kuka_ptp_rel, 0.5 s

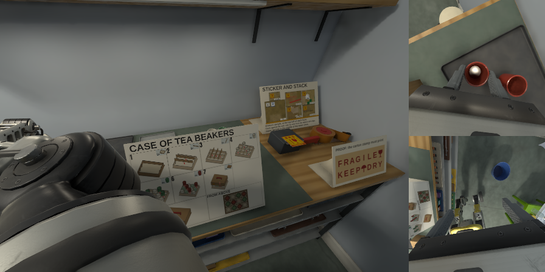R joints 139 45 -107 107 -53 98 -121, 358 -185 403, 0 0 -100, 0 -100 0, 110. L joints 104 131 -113 43 -102 55 37, -165 814 78, -19 36 -91, 89 46 0, 51. Torso joints 441. Base. Head 52 36. Camera 94 69 527, 49 63 -59, 79 -61 0

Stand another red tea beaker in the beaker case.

R: PTP_REL {A1 0.00, A2 -0.19, A3 0.03, A4 -0.16, A5 0.06, A6 0.04, A7 0.02}
L: PTP_REL {A1 -13.14, A2 -2.40, A3 11.26, A4 4.42, A5 3.72, A6 7.60, A7 3.48}
L: GRIP(46.1)
